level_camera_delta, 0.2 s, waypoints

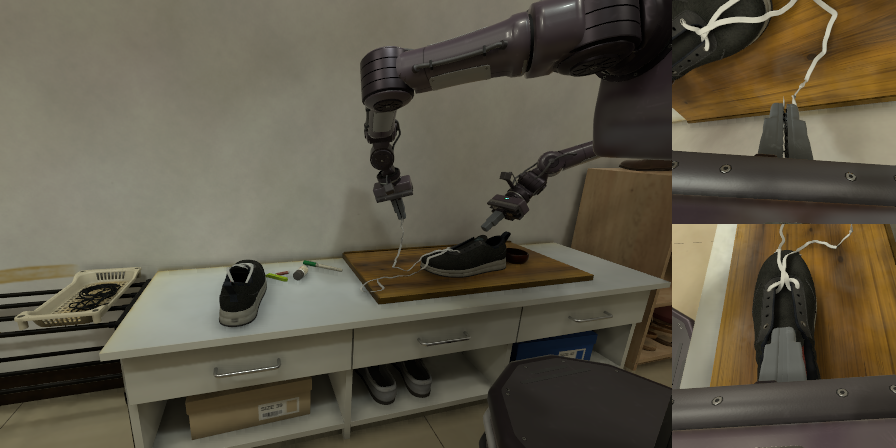R 480 252 973, -73 64 -25, -32 0 95, 0. L 211 221 984, 38 88 27, -90 30 31, 2. Base. Camera 808, 1 25 97, 100 -2 0

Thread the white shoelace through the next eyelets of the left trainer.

R500500500500500500501 L544517504491480484501 B500500500
